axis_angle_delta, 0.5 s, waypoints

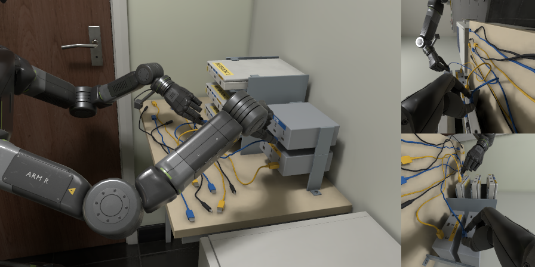R 737 -169 157, 74 9 -66, -4 99 10, 4, tips 12 32 126, 16 57 127, 6 44 65, -10 42 58, -22 41 52. L 640 108 83, 78 -9 -62, 4 100 -9, 3, tips 12 -34 125, 16 -59 127, 6 -45 65, -10 -42 57, -22 -41 52. Base. Camera 330 -893 576, 27 85 -46, 96 -28 4

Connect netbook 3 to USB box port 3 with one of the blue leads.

right position: 0.9 -0.1 0.1; rotation: 0.72 0.45 0.52 0.6; gripper: 0.0; thumb: 0.3 1.5 -0.4; index: 0.2 -1.4 -0.5; middle: 0.0 0.1 -0.2; ring: 0.0 0.0 -0.1; little: 0.0 0.0 -0.1
left position: 0.8 0.1 0.0; rotation: -0.57 -0.77 -0.29 0.6; gripper: 0.0; thumb: 0.4 -1.4 -0.4; index: 0.2 1.3 -0.4; middle: 0.0 0.0 0.0; ring: 0.0 0.0 0.0; little: 0.0 -0.1 -0.1
base: 0.0 0.0 0.0
